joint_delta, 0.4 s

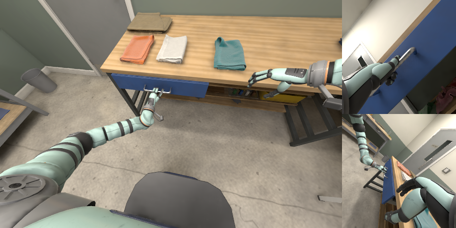R joints 48 76 -22 111 123 -65 -10, 525 -218 906, 11 22 -97, 44 86 25, 52, tips 13 7 105, 18 71 105, 3 71 105. L joints 38 41 -55 82 -54 -61 140, 632 215 672, 83 -1 -56, -56 0 -83, 0, tips 55 -82 65, 19 -53 73, 4 -48 68. Torso joints 142. Base. Head 12 46. Camera 207 15 1231, 47 14 -87, 19 -98 -5

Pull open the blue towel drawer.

R501502501502500500502501t500500500i500500500m500500500 L487496500504482480511500t500501502i500504493m500502493 B500500500
